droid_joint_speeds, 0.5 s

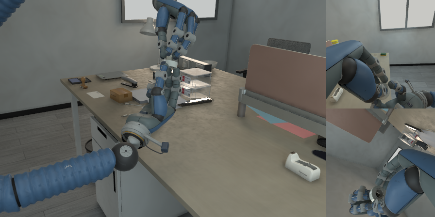R joints 53 -15 136 46 154 43 -117, 775 350 385, 7 40 91, 17 90 -41, 46, tips 26 39 198, 42 110 200, 11 111 200, -18 64 105. L joints 136 3 -42 69 -96 88 109, 772 370 451, -5 -53 -85, -87 44 -22, 9, tips 27 -57 198, 42 -87 199, 11 -95 199, -18 -67 96. Torso joints 179. Camera 968 -557 625, -21 91 -37, 97 23 2

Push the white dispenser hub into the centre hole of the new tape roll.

[0.00, 0.00, 0.00, 0.00, 0.00, 0.00, 0.00, 0.71, 0.000, 0.000, 0.000, 0.000, 0.000, 0.000, 0.000, 0.000, 0.000, 0.000, 0.000, 0.000, 0.00, 0.00, 0.00, 0.01, 0.00, 0.00, -0.01, 1.00, -0.001, -0.002, -0.001, 0.000, 0.000, 0.000, 0.000, 0.000, 0.000, 0.000, 0.000, 0.000, 0.000]
